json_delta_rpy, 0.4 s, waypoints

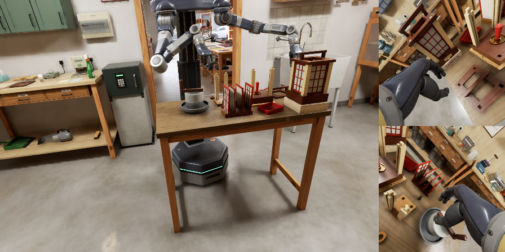R 365 -68 1054, 2 0 -100, 100 1 2, 44, tips 15 17 124, 24 76 126, 6 76 125, -10 40 66, -21 39 60. L 479 514 1001, 0 0 -100, -91 41 0, 33, tips 14 -22 124, 24 -71 126, 6 -71 126, -10 -40 66, -21 -39 59. Base. Camera 1555 -679 1303, -84 32 -43, 39 92 -8

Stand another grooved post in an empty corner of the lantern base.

{"right": {"position": {"x": -13.3, "y": 129.5, "z": -19.3}, "rotation": {"roll": 0.1, "pitch": -0.4, "yaw": -14.3}, "grip": 0.45, "thumb": {"thumb_x": 0.1, "thumb_y": -0.2, "thumb_z": 0.0}, "index": {"index_x": 0.0, "index_y": -0.1, "index_z": 0.0}, "middle": {"middle_x": 0.0, "middle_y": -0.3, "middle_z": 0.2}, "little": {"little_x": 0.3, "little_y": 0.0, "little_z": -0.8}}, "left": {"position": {"x": 0.7, "y": 0.4, "z": -0.7}, "rotation": {"roll": 0.2, "pitch": 0.0, "yaw": 0.0}, "grip": 0.34, "thumb": {"thumb_x": 0.1, "thumb_y": -0.1, "thumb_z": 0.0}, "index": {"index_x": 0.0, "index_y": -0.1, "index_z": 0.0}, "middle": {"middle_x": 0.0, "middle_y": 0.1, "middle_z": 0.0}, "ring": {"ring_x": -0.1, "ring_y": 0.1, "ring_z": 0.0}, "little": {"little_x": -0.3, "little_y": 0.0, "little_z": -0.6}}, "base": {"forward": 0.0, "left": 0.1, "turn_left": 0.0}}
